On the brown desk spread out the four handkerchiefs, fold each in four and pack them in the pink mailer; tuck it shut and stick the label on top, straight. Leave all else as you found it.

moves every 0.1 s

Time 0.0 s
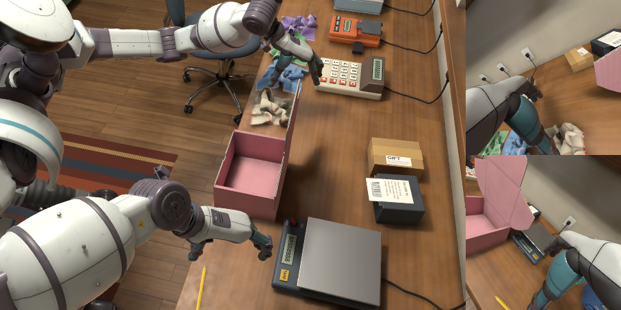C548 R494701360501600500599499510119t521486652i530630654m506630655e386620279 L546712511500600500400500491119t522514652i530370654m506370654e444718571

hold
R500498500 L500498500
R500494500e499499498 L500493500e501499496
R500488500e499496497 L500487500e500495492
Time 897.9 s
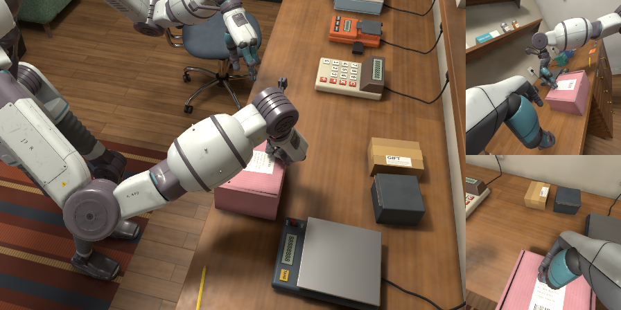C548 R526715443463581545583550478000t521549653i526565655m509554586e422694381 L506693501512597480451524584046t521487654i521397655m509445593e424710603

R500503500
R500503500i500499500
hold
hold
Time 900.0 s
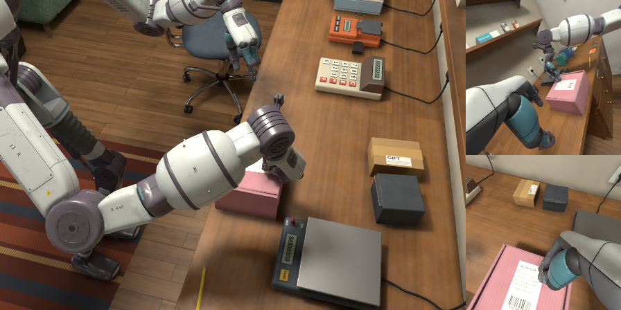C548 R523715428463581545584550478000t520549652i526565655m509554585e416693374 L506694501512597480451524584046t521487654i521397655m509445593e424710603

R500503500
R500503500t501503499
hold
Ri500501500
hold
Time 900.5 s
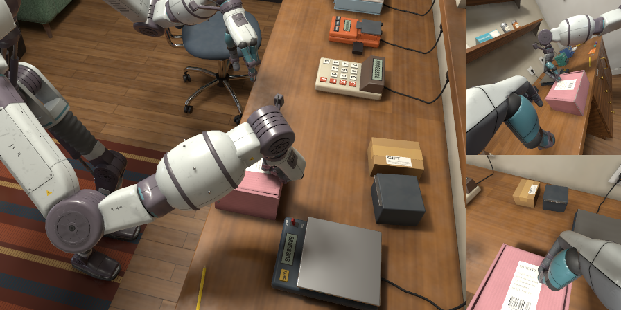C548 R523716428463581545584550478000t520548652i527563655m509554585e416693374 L506694501512597480451524584046t521487654i521397655m509445593e424710603

hold
hold
R499500500
R498499500
R493498502
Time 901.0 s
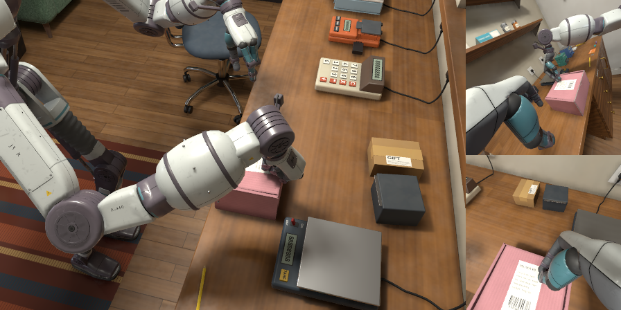C548 R522715428463581545583550478000t521549652i526565655m509554585e416693374 L506694501512597480451524584046t521487654i521397655m509445593e424710603

R486497503
R483498503
R483500503e488503493
R488501502e492501494
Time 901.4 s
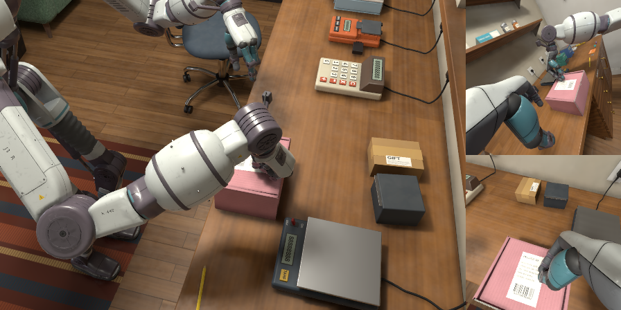C548 R515715430464582545584550477000t521549652i526565655m509554585e412695372 L506693501512597480451524584046t521487654i521397655m509445593e424710603

R494501501
R498503500
R499503500
R500503500
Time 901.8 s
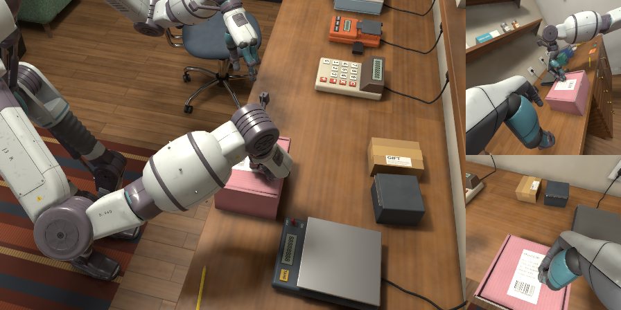C548 R514716430463581545583550478000t521549652i526565655m509554585e410695371 L506694501512597480451524584046t521487654i521397655m509445593e424710603

R500503500
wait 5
R500500500
R500499501
R500498504
